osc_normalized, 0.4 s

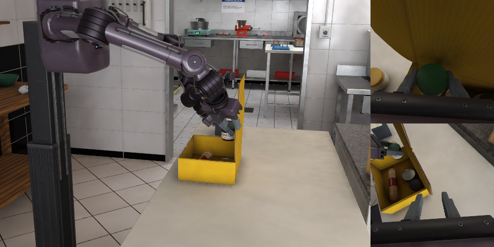R 671 -241 250, 27 63 -73, 92 -40 -1, 38. L 638 84 135, 75 16 -64, 21 -98 0, 57. Base. Camera 795 -1591 627, -19 94 -27, 98 20 1

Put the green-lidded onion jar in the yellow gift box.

[0.000, 0.000, 0.000, 0.000, 0.000, 0.000, 0.31, 0.052, -0.002, -0.375, 0.000, 0.000, 0.000, 0.14, 0.000, 0.000, 0.000]
